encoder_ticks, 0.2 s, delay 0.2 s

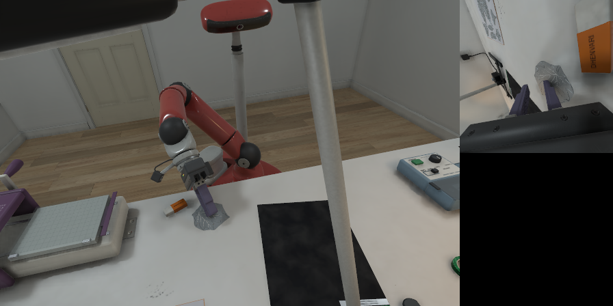R joints -15 -45 -65 112 -20 43 -116, 214 -426 27, 70 -34 -63, -57 27 -77, 29. Torso joints 169. Camera 502 -702 475, -49 65 -58, 83 56 -8
1882,1538,1305,3318,1817,2539,729,29,169

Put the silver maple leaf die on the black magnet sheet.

2042,1493,1452,3433,1834,2561,756,30,169
